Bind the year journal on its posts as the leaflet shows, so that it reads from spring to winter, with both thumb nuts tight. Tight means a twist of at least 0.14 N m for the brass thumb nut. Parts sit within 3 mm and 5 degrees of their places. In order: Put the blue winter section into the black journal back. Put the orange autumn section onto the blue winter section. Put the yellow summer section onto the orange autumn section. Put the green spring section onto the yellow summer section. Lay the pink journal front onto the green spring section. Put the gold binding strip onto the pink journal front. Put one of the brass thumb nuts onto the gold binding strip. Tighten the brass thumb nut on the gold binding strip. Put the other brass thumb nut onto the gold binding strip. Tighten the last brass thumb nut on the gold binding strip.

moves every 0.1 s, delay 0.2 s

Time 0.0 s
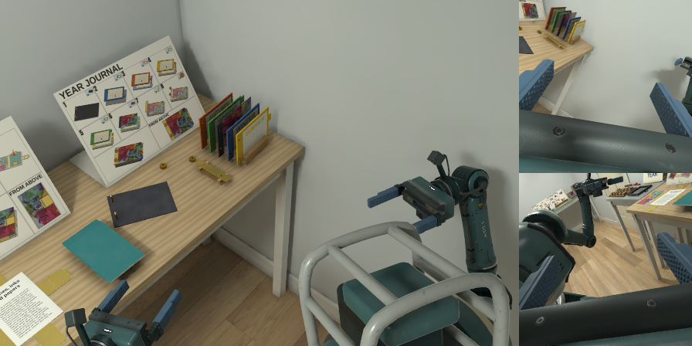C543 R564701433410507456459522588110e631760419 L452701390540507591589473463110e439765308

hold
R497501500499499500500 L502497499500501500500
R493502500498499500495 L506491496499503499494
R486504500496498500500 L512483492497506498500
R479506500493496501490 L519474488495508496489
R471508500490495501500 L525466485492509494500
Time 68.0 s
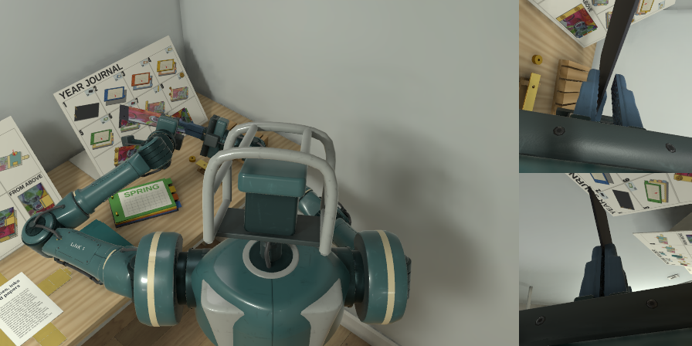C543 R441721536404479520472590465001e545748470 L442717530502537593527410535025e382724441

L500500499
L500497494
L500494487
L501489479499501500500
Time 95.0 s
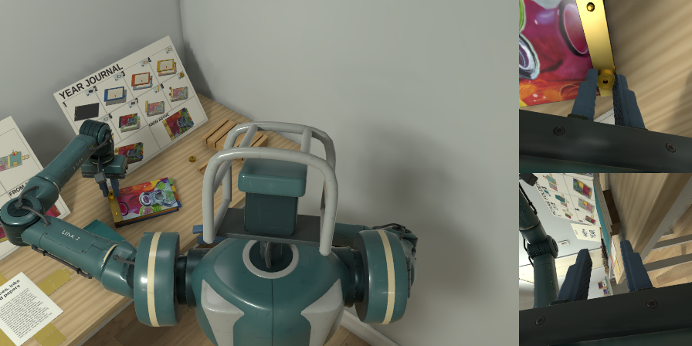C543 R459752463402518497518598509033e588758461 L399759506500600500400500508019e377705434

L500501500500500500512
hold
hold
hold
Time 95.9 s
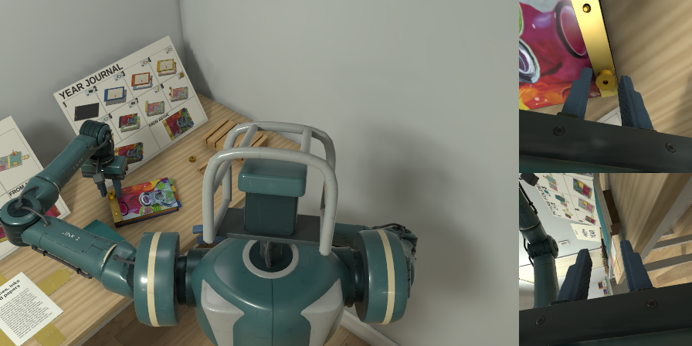C543 R459752463402518497518598509033e588758461 L399759506500600500401500487031e377705434

L500500500500442500500
L500500500500442500500
L500500500500443500500e500497499
L500500500500443500500
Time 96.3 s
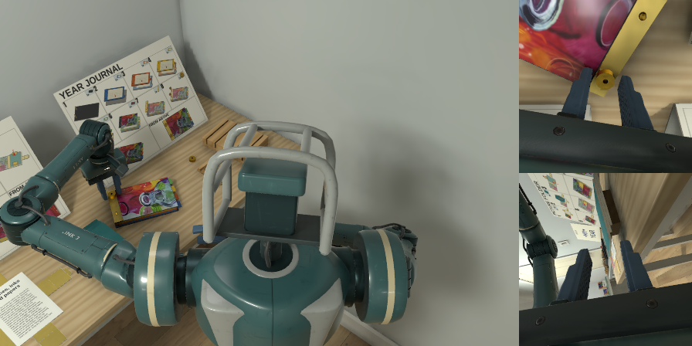C543 R459752463402518497518598509033e588758461 L399759506500600500435500424031e377705434

L500499501500443500500
L500500500500443499500
L500500500500443500500
L500500500500443500500e500497499
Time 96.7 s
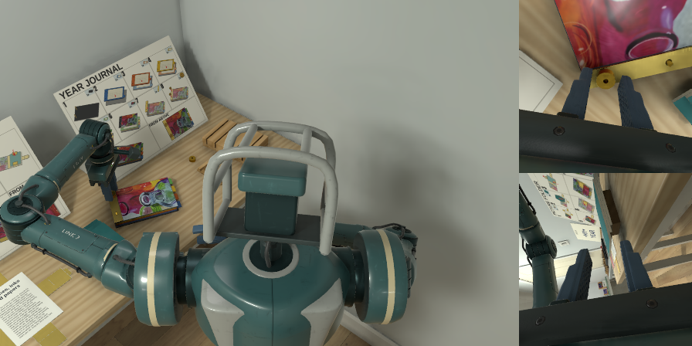C543 R459752463402518497518598509033e588758461 L399759506500600500511500401031e378704434

L500500500500443500500
L500500500500442500500
L500500500500443500500
L500500500500443500500
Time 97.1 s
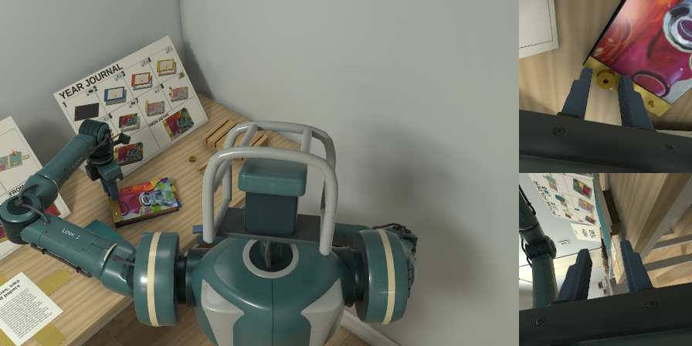C543 R459752463402518497518598509033e588758461 L399759506500600500581500441031e378704434

L500500500500443500500e500497499
L500500500500443500500
L500499501500442500500
L500500500500443500500
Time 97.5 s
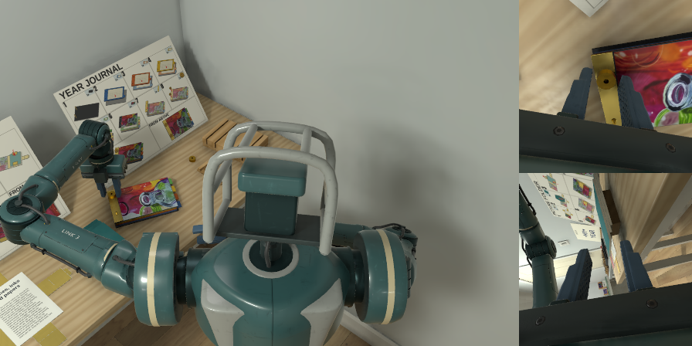C543 R459752463402518497518598509033e588758461 L399759506500600500598500520031e378703434

L500500500500443500500
L500500500500443500500e500497499
L500500500500442500500
L500500500500442500500
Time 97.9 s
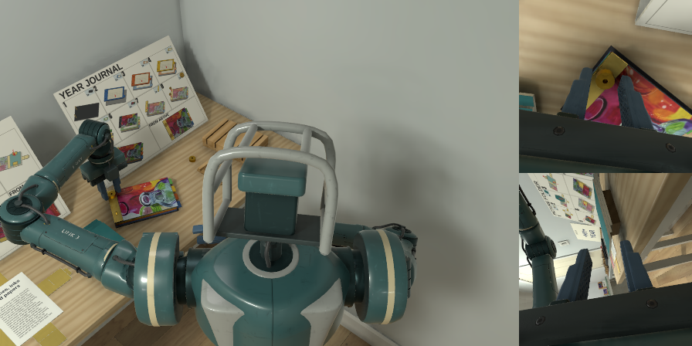C543 R459752463402518497518598509033e588758461 L399759506500600500543500590031e377703434

L500500500499443500500
L500500500499443500500
L500500500500443500500e500498499
L500500500500442500500
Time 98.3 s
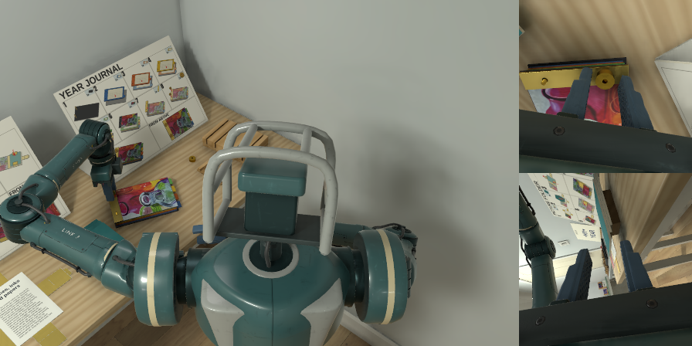C543 R459752463402518497518598509033e588758461 L399759506500600500473500596031e378703434

L500499500500446500500
L500500500500466500500
hold
hold
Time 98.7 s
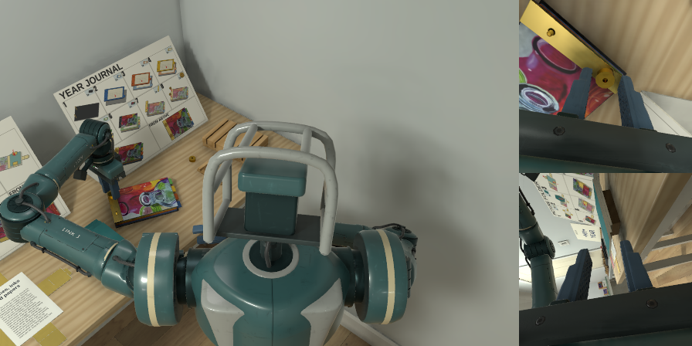C543 R459752463402518497518598509033e588758461 L399759506500600500417500555031e378703434

L500500500500500500469
hold
hold
hold
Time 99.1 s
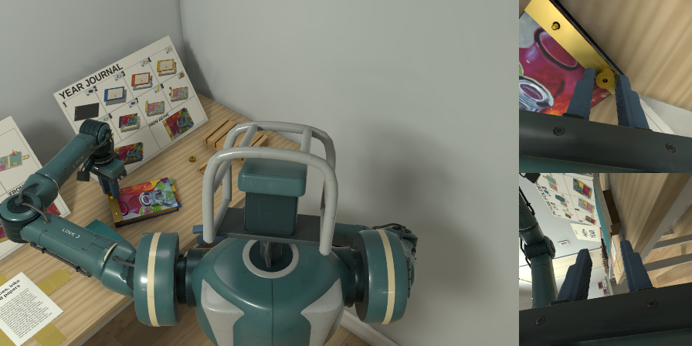C543 R459752463402518497518598509033e588758461 L399759506500600500415500553020e378703434

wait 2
L500501500500523500500
L500501500500546500500e500497499
L500501500500556500500
L500501500500557500500
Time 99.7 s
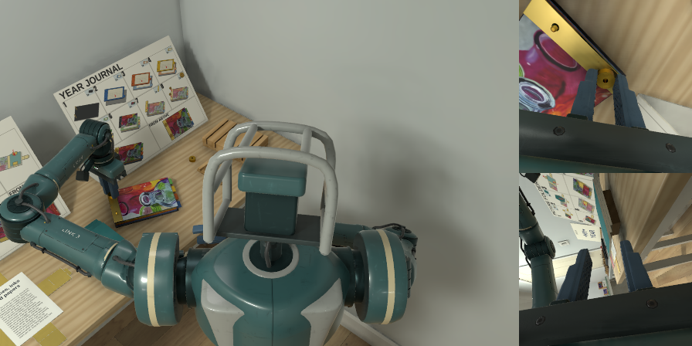C543 R459752463402518497518598509033e588758461 L399759506500600500429500571020e378702434

L500501500500557500500
L500501500500554500500
L500501500500542500500
L500501500500528500500
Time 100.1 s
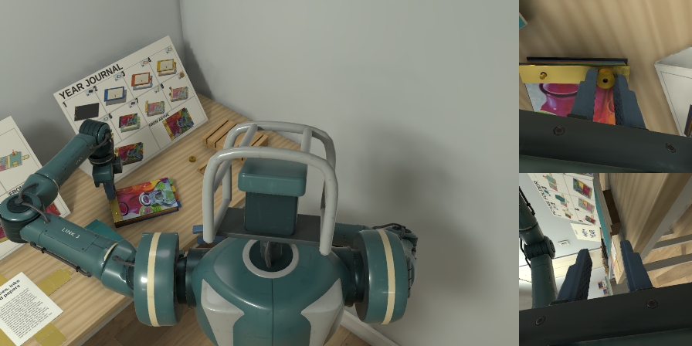C543 R459752463402518497518598509033e588758461 L399759506500600500503500600020e378703434

L500501500500521500500
L500501500500519500500
L500501500500519500500
L500501500500519500500e500497499
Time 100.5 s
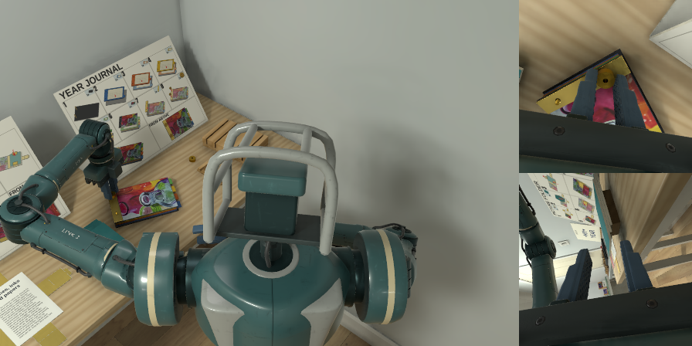C543 R459752463402518497518598509033e588758461 L399759506500600500544500590020e378703434

L500501500500519500500
L500501500500518500500
L500501500500518500500
L500501500500519500500
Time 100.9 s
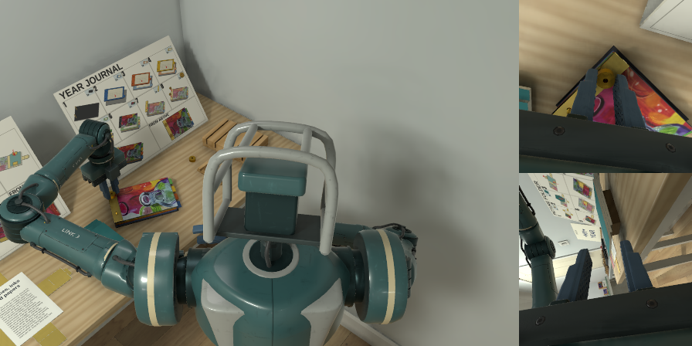C543 R459752463402518497518598509033e588758461 L399759506500600500567500575020e378703434

L500501500500519500500
L500501500500521500500
L500501500500534500500
L500501500500548500500
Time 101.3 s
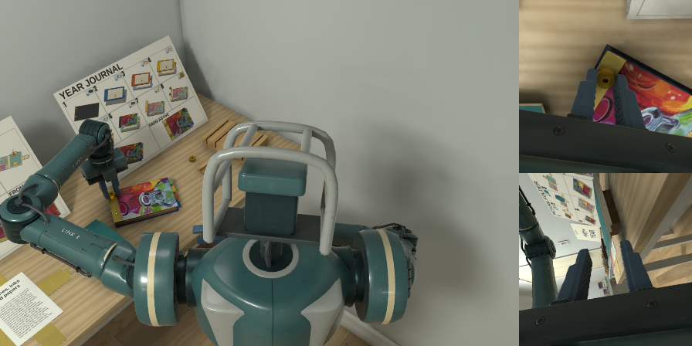C543 R459752463402518497518598509033e588758461 L399759506500600500584500554020e378703434

L500501500500555500500e500498499
L500501500500555500500
L500501500500542500500
L500501500500528500500
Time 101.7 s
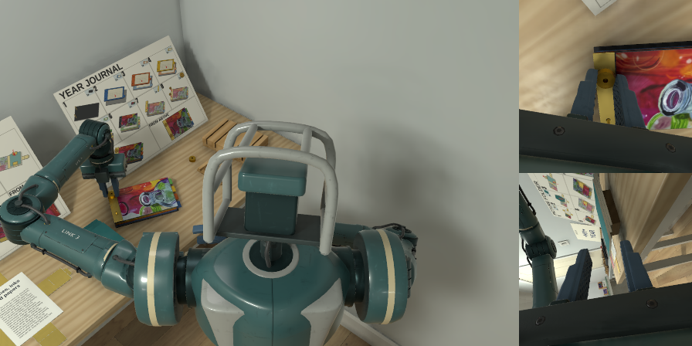C543 R459752463402518497518598509033e588758461 L399759506500600500599500488020e378703434

L500501500500521500500
L500501500500519500500
L500501500500519500500
L500501500500521500500
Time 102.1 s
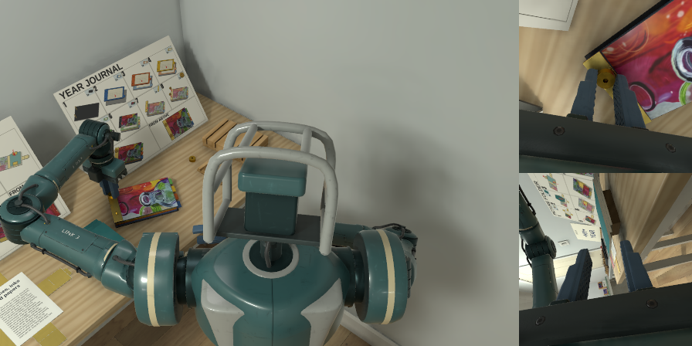C543 R459752463402518497518598509033e588758461 L399759506500600500586500449020e378704434

L500501500500534500500
L500501500500548500500
L500501500500556500500e500498499
L500501500500557500500
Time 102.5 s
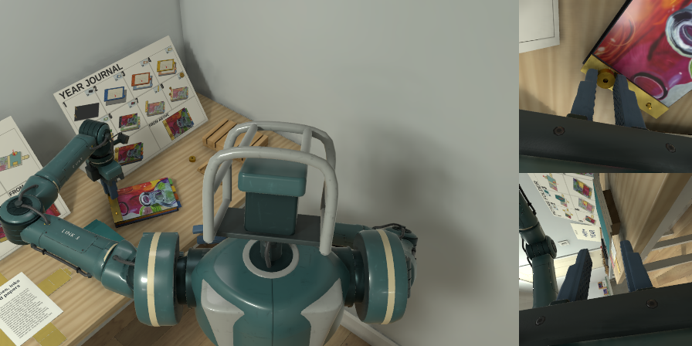C543 R459752463402518497518598509033e588758461 L399759506500600500558500418020e377704434

L500501500500557500500
L500501500500557500500
L500501500500557500500
L500501500500558500500
